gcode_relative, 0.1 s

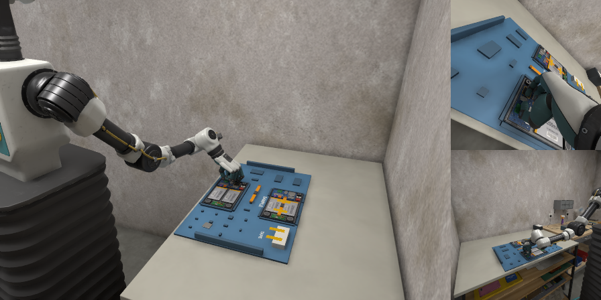R 575 -330 18, 0 0 -100, 20 -98 0, 5, tips 17 32 106, 18 60 108, 7 45 63, -10 43 56, -22 42 51. Base. Camera -434 -900 682, 79 47 -40, 51 -86 0

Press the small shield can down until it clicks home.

G91 G1 X-1.8 Y5.7 Z-0.5 A2.6 B0.6 C0.0 S5.0
M100 (index) -1.0 1.2 0.1
M100 (middle) 0.0 -1.0 3.5
M100 (ring) 0.1 -0.6 1.7
M100 (little) -0.6 -1.0 2.3
